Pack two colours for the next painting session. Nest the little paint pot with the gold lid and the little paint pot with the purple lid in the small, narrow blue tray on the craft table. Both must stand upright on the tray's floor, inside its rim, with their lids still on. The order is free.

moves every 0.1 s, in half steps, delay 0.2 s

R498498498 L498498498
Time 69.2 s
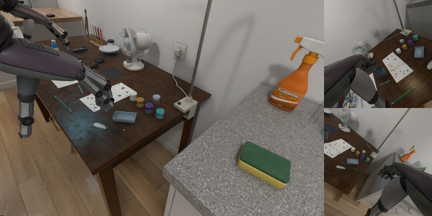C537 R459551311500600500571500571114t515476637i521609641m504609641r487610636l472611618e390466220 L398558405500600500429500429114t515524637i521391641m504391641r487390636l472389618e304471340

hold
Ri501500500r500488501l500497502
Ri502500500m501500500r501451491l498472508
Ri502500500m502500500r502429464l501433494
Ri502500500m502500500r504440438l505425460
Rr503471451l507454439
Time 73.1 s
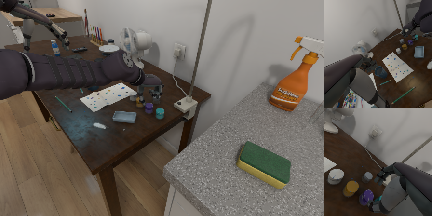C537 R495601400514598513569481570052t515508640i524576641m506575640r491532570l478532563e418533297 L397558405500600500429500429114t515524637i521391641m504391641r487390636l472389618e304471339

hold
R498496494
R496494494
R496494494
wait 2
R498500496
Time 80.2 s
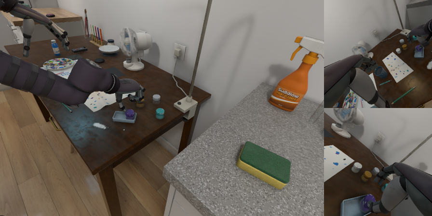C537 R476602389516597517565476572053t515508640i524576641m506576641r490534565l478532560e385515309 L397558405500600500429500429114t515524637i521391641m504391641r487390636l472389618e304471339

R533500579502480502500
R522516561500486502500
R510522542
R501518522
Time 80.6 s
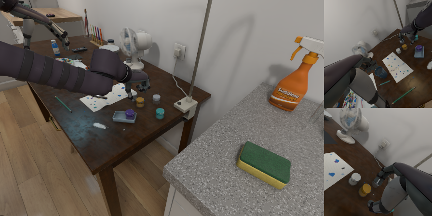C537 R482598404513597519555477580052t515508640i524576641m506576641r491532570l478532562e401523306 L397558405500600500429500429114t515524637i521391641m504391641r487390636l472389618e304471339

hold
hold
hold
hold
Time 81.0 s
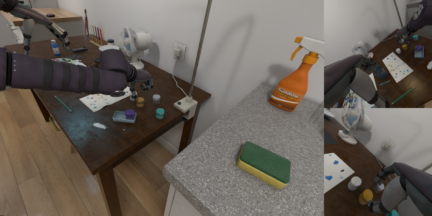C537 R484601409512598518552478582052t515508640i524576641m506576641r491532570l478532562e405535307 L398558405500600500429500429114t515524637i521391641m504391641r487390636l472389618e304471339

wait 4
R498498496
hold
hold
R498498496
hold
hold
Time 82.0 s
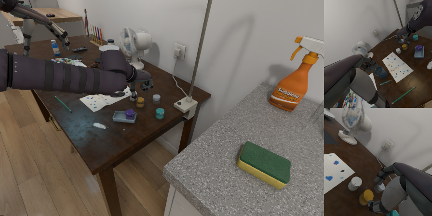C537 R483602410512597519552478582052t515508640i524576641m506576641r491532570l478532562e405535307 L397558405500600500429500429114t515524637i521391641m504391641r487390636l472389618e304471339

hold
R496506496
R496516494
R494528494
R496534494
R498534496
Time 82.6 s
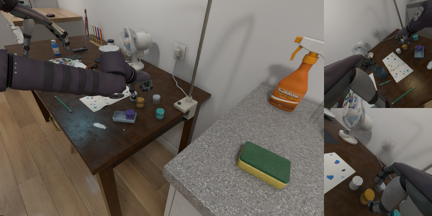C537 R483603409512597519552478582052t515508640i524576641m506576641r491532570l478532562e405535307 L397558405500600500429500429114t515524637i521391641m504391641r487390636l472389618e304471339

R500530496t500505500i499493500m500494500
R500520498t500512500i499487500m500488500
R498510498t500511500i500487500m500488500
Ri500494500
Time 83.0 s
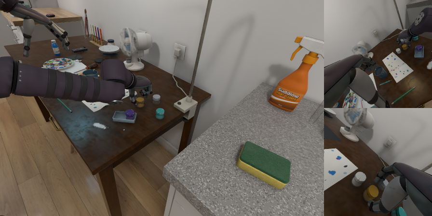C537 R483609409512598519553478582046t515511640i524572641m506573641r491532570l478532562e405538307 L397558405500600500429500429114t515524637i521391641m504391641r487390636l472389618e304471339

Rt500492500i500500499m500494500
R498500496t501496500i499497499m500499499
Rt501503499i499494498m500498498r500500497l500500498
Rt501511498i499491498m500495497r500500496l500500497
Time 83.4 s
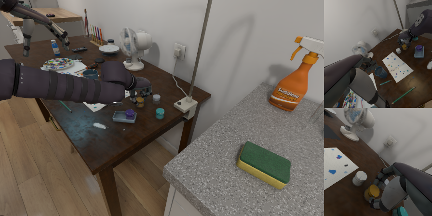C537 R483610409512597519552478582034t515514640i524565641m506562641r491532570l478532562e406539307 L397558405500600500429500429114t515524637i521391641m504391641r487390636l472389618e304471339

Rt500511498
R498488496t500510499i499492499m500494499r500501496l500500497
R498474496t501510499i499492499l500501497
R496452494t501511499i499491498r500501497l500501497
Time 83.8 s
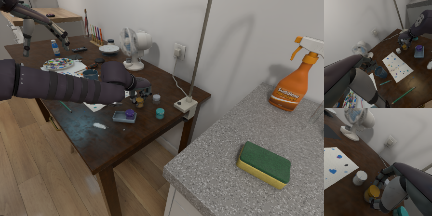C537 R483610409512597519552478582029t515516639i523561640m506559639r491532566l478532559e406539307 L397558405500600500429500429114t515524637i521391641m504391641r487390636l472389618e304471339

R492432488500496500500t501509499i499493498m500497499r500501497l500501497
R483426471500494500500t501508499i499494498r500501497l500501497
R466436447500490500500r500501497
R447454428500486500500r500501497l499501498
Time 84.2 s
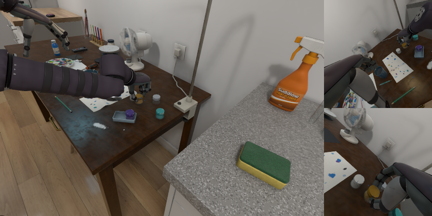C537 R482603409512597519552478583029t515515639i524560641m506558640r491534562l478533555e404534307 L397558405500600500429500429114t515524637i521391641m504391641r487390636l472389618e304471339

R431478414500484500500l499501498
R425494409498484500500t501510499i499493498r499502498
R429506413498488500500t501511498i499492497m500496499l500501499
R441512424498492500500t502512498
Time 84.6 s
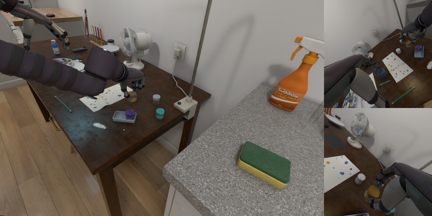C537 R475595398511597521545476586029t515515639i524560641m506558640r491535558l477534553e400513302 L398558405500600500429500429114t515524637i521391641m504391641r487390636l472389618e304471339

R460516443
R477516463
R489512480
R496506490498500500500
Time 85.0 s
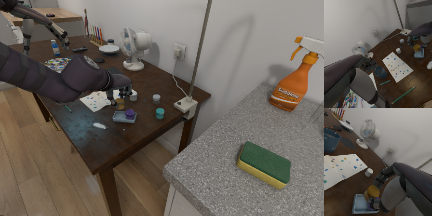C537 R465597386510597521541477588028t515515639i524560641m506558640r490537557l477535552e391502300 L397558405500600500429500429114t515524637i521391641m504391641r487390636l472389618e304471339

hold
R500498498
hold
hold
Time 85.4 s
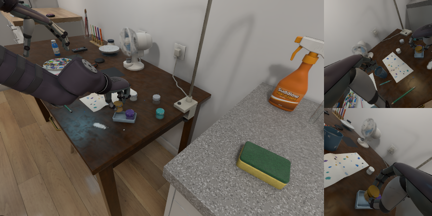C537 R464599385510597520541478588028t516515639i524560641m506558640r490537557l477535552e389501300 L398558405500600500429500429114t515524637i521391641m504391641r487390636l472389618e304471339

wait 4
R500498500
hold
hold
hold
R500506498504500500500
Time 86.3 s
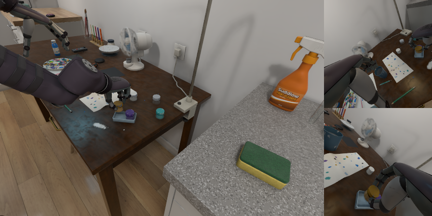C537 R464598385510597520541478588028t516515639i524560641m506558640r490537557l477535552e389501300 L397558405500600500429500429114t515524637i521391641m504391641r487390636l472389618e304471339

R502516500508500500500
R502528500508500500500
R502534500506500500500e493536524
R502536498504500500500e495536522
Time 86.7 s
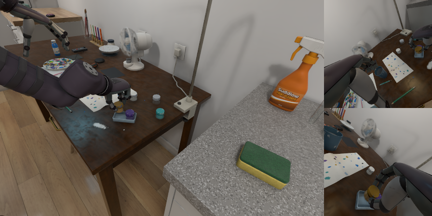C537 R465600385510597522541476588028t516515639i524560641m506558640r490537557l477535552e389503301 L397558405500600500429500429114t515524637i521391641m504391641r487390636l472389618e304471339

R500534498e497532520
R500528498e499526516
R500524498
R500516498
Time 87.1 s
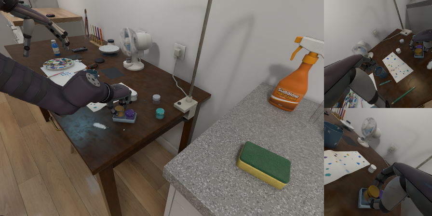C537 R465605386509597524541474587028t516515639i524560641m506558640r490537557l477535552e388508305 L397558405500600500429500429114t515524637i521391641m504391641r487390636l472389618e304471339

R500512498
hold
hold
Rt501510499i498491497m500496498
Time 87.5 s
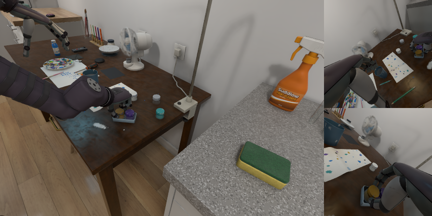C537 R465609386510596525541474587028t516516639i524560641m506558640r490537557l477535552e388511306 L397558405500600500429500429114t515524637i521391641m504391641r487390636l472389618e304470339

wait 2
R500498498t501505499i499495498m500498499
Rt500501500i501500500m500500501
R498496498t500498500i500502500m500502500
R498492498t500496500i500504500m500505500
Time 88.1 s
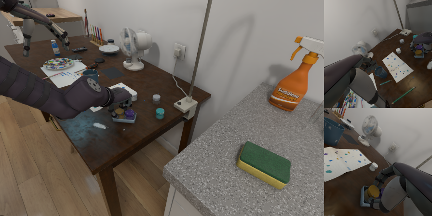C537 R465609386510596524541474587029t516515639i524560641m506558640r490537557l477535552e388511306 L397558405500600500429500429114t515524637i521391641m504391641r487390636l472389618e304470339

R498476498t500490500i500514500m500515500r500498503l500499503
R500456498t500488500i500515499m500517500r500498506l500498505
R498424496t499492500i500510499m500511500r501498506l500498505
R496400492t499501500r501499507l500499506e502432456
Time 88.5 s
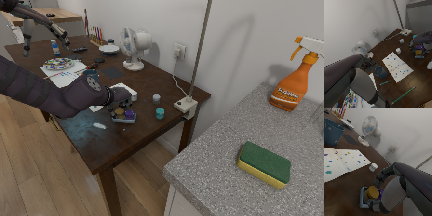C537 R465608386510596525541474587046t516508639i524570641m506568640r490535559l477535554e388510306 L398558405500600500429500429114t515524637i521391641m504391641r487390636l472389618e304470339

R485384485t499505500r501498506l501499505e496418444
R479386479t500505500r500498505l501499504e492418440
R477406475r500499503l500499502e492428444
R479430477e492446456
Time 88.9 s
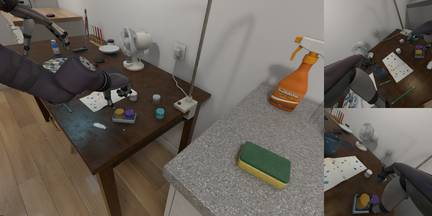C537 R464592385510596525541473587054t515507639i524576640m506576640r491533568l478532561e387500300 L397558405500600500429500429114t515524637i521391641m504391641r487390636l472389618e304471339

R485460485r500500501l500500501
hold
hold
hold
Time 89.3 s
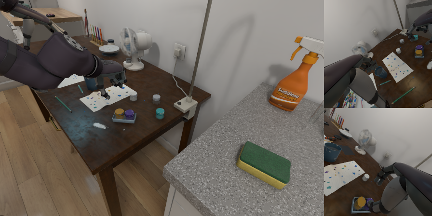C537 R461581382510596525541473587052t515509639i524576640m506576640r491532570l478532562e385489292 L397558405500600500429500429114t515524637i521391641m504391641r487390636l472389618e304471340

hold
hold
hold
hold
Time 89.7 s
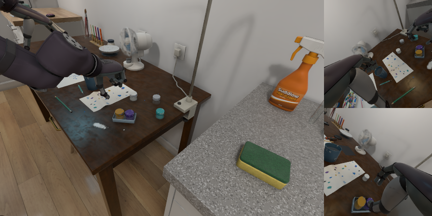C537 R461581381510596525541474587052t515509639i524576640m506576640r491532570l478532563e385489291 L397558405500600500429500429114t515524637i521391641m504391641r487390636l472389618e304471340

hold
hold
hold
hold
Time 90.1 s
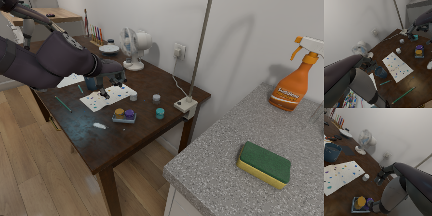C537 R461581381510596525541474587052t515509639i524576640m506576640r491532570l478532563e385489291 L397558405500600500429500429114t515524637i521391641m504391641r487390636l472389618e304470339

done
